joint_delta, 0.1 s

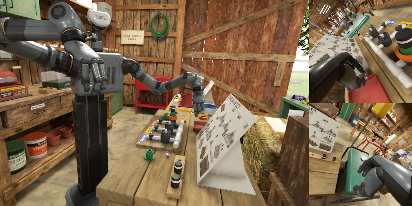R joints 99 89 -83 114 87 -61 42, 609 -246 336, 1 0 -100, 99 17 1, 39, tips 17 18 123, 26 75 124, 6 74 124, -13 40 67. L joints -3 54 17 112 76 -80 -42, 498 431 111, 11 11 -99, -65 76 1, 4, tips 15 -31 123, 25 -60 125, 6 -45 64, -14 -42 57. Torso joints 665. Base. Camera 1122 -435 431, -74 62 -25, 63 77 4

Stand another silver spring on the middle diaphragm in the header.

R500500500500499501500501t500500500i500500500m500500500r500499499 L471487495584503491532496t503489497i499510497m500500500r500500500 B500500500
